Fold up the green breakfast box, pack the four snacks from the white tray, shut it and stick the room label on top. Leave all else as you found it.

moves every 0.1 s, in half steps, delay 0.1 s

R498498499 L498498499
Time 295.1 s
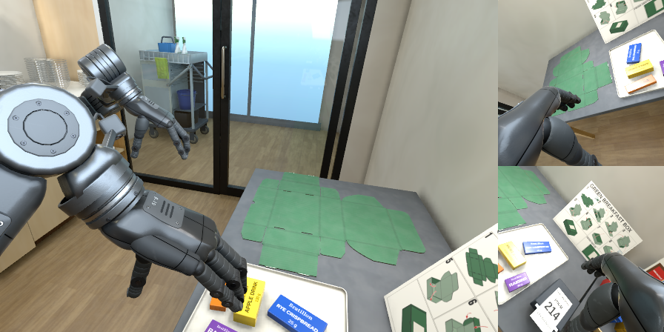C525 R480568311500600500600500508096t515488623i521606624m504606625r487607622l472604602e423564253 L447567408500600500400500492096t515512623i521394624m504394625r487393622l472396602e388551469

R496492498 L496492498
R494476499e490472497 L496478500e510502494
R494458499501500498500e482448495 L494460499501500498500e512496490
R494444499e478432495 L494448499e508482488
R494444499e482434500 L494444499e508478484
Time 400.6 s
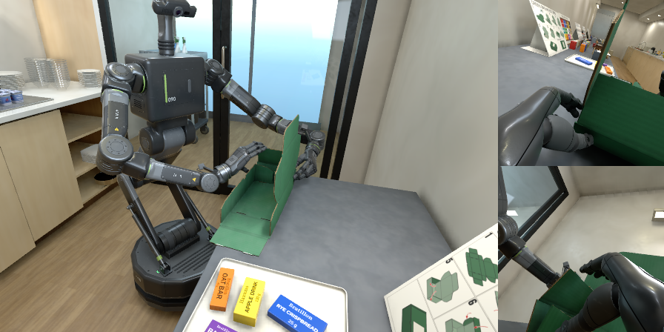C525 R511609498576533556528405517095t522489624i521596627m504603625r487605622l472603603e400587448 L548623499422555468471514595046t514473627i522406627m506416625r490460562l479461556e523591588

Rt493501500i500508498m500501500 L484498496504484531500t501504499i501503501m500497500
Rt490497499 L484496496503482533500i502505501m500499500
Rt488497499 L484496496501478532500t502510499i502502500m501493500r500500501l500500501
Rt488501499 L486496497501474528500t502508499i502499500m501496500r500500502l500500502
Rt489503500 L486498497501470523500t502516498i502494499m501492500
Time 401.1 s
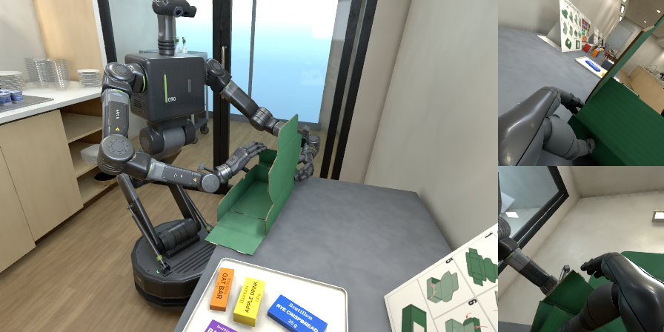C525 R511609498576532556527405517096t517486623i521603625m504604625r487605622l472603603e401587448 L546622497418534454452501587060t515481625i523404627m506408625r490460563l479461557e519597594

Rt491504501 L486496497501470521500t501519497i501493498m500494500r500500502l500500502
Rt493504501 L488496498500480513500t501519497i501492497r500500502
R500498500499500497500t496505501 Lt500492500i500499500m500504501r500499502
Lt500483501i499501500m500507500r500499500
Rt498504501 Lr500499498l500500499
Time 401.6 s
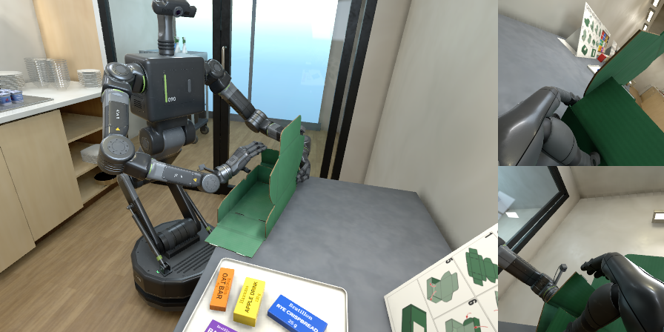C525 R511609498577532556527405517096t512489623i521603625m504604625r487605622l472603603e401587448 L545621496423527443439495579075t515489624i524398626m506401625r490460565l479461559e516601601

Rt498504501 Lt500491500
Rt498504501 L496498500l500499498
Rt499504501
Rt499504501 L496498500500498500500r500500499
Rt499504501 L493498505500488500500e492504528
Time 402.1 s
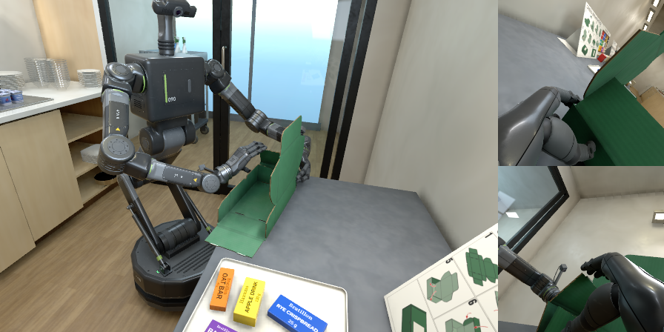C525 R511609498577532556527405518096t514490624i521603625m504604625r487605622l472603603e401587448 L545621496423527442439495579066t515482624i523399626m506402625r490459563l478460557e516601601

Rt499504501 L491498509499480497500t500497500i500502501m500508501e486508545
L488498510499476497500
L488498510501476498500
L489498508501476498500
L488498505502474496500r500500499l501500499
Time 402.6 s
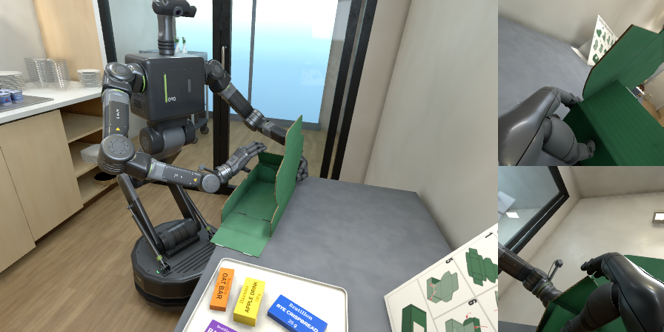C525 R511609498577532556527405518096t515490624i521603625m504604625r487605622l472603603e401587448 L544622498436529429425496566063t515481624i523401626m506404625r490459563l478460557e512602612

L488498505502474496500
L488498505501474498500
Rt498503500 L489500503501476498500t501497499i500501500
L489496503500478496500t501496499i500502500m500506499r499499498l500500499
Lt501495499i500502500m500507499l500499498e519472519
